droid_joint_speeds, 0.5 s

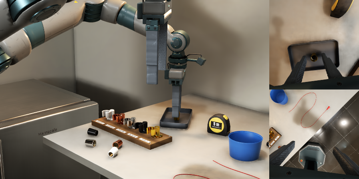R joints 123 5 -99 69 -57 96 -117, 612 46 315, 0 0 -100, 0 -100 0, 128. L joints -52 123 27 79 117 -67 6, 604 590 37, 0 0 -100, 0 -100 0, 52. Torso joints 670. Camera 762 -962 559, -19 94 -27, 98 20 0

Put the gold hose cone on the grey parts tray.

[0.00, 0.00, 0.00, 0.00, 0.00, 0.00, 0.00, 0.00, 0.14, 0.02, 0.01, -0.03, 0.03, -0.16, -0.02, 0.30, 0.000]
